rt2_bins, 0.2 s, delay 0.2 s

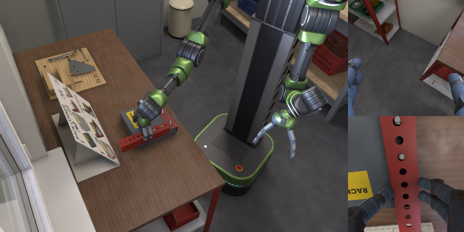R 711 -167 75, 0 2 -100, 38 93 2, 34, tips 0 -26 145, 12 25 146, -12 25 146. L 511 338 214, 62 16 -77, 12 -99 -11, 126, tips 0 75 145, 12 -74 147, -12 -74 147. Base. Camera 1381 481 1229, -54 -39 -74, -63 78 4

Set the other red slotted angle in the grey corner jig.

0 128 128 128 128 128 128 216 128 128 128 128 128 128 128 128 128 128 128 128 128 128 128 0 128 128 128 128 128 128 128 128 128 128 128 128
